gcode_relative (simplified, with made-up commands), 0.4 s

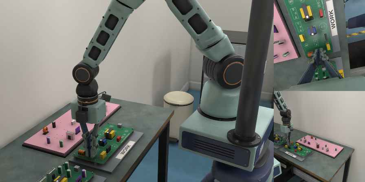R 375 247 32, 0 0 -100, -99 -15 0, 5. Base. Camera -236 931 630, 49 -78 -39, -85 -53 0

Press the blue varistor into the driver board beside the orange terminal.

G91 G1 X0.5 Y-0.8 Z0.0 A0.0 B0.0 C0.0 S20.1
